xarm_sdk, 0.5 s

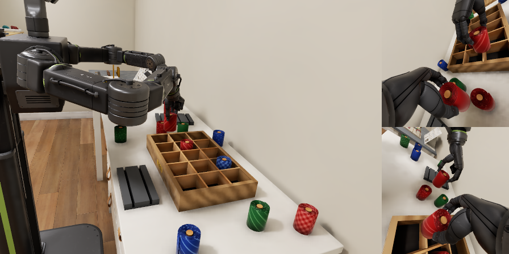R 502 -103 155, 0 1 -100, 62 78 1, 46, tips 13 10 105, 20 68 105, 6 67 105, -9 35 47, -18 35 43. L 552 76 154, -1 1 -100, -72 70 1, 46, tips 13 -7 104, 20 -66 105, 5 -64 105, -9 -35 47, -18 -35 43. Base. Camera 206 -1014 488, 36 86 -36, 93 -36 9
right.set_servo_cartesian([502.1, -103.1, 155.2, 179.7, -0.2, 141.7])
right.set_gripper_position(482)
right.move_thumb(13.1, 9.5, 104.6)
right.move_index(20.4, 68.4, 105.3)
right.move_middle(5.6, 67.3, 104.8)
right.move_ring(-8.7, 35.1, 47.0)
right.move_little(-18.3, 35.1, 43.1)
left.set_servo_cartesian([552.0, 75.7, 154.3, 179.4, 0.1, -134.2])
left.set_gripper_position(480)
left.move_thumb(12.8, -7.0, 104.4)
left.move_index(20.1, -65.8, 105.5)
left.move_middle(4.5, -64.5, 105.0)
left.move_ring(-8.5, -35.5, 47.0)
left.move_little(-18.1, -34.8, 42.8)
base.move(0.0, 0.0, 0.0)

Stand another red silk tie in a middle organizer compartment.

right.set_servo_cartesian([539.5, -238.7, 152.9, 179.8, 0.1, 136.9])
right.set_gripper_position(330)
right.move_thumb(15.0, 37.8, 98.4)
right.move_index(19.2, 53.3, 103.3)
right.move_middle(5.3, 53.0, 101.2)
right.move_ring(-8.8, 35.2, 46.8)
right.move_little(-17.9, 35.1, 43.2)
left.set_servo_cartesian([548.2, -70.7, 153.7, 179.9, 0.0, -134.3])
left.set_gripper_position(324)
left.move_thumb(14.7, -36.0, 99.5)
left.move_index(18.1, -50.7, 103.1)
left.move_middle(4.4, -51.4, 101.0)
left.move_ring(-8.6, -35.6, 46.8)
left.move_little(-17.6, -34.0, 43.5)
base.move(-0.1, 0.0, 0.0)
